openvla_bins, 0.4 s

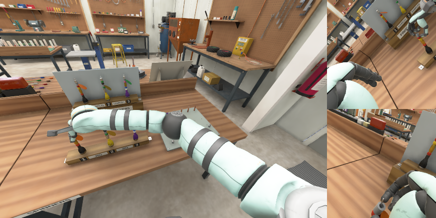R -393 118 463, -46 81 36, -57 -59 57, 14, tips 14 21 91, 14 58 92, 5 37 62. L -468 161 130, -5 77 63, 34 61 -72, 81, tips 13 10 103, 18 -89 104, 3 -90 105. Base. Head -20 32. Camera 549, 5 -77 -63

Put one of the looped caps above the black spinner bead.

157 100 124 127 129 129 44 128 128 128 128 128 128 128 128 128 128 128 128 128 128 128 255 128 128 128 128 128 128 128 128 128 128 128 128 128 128
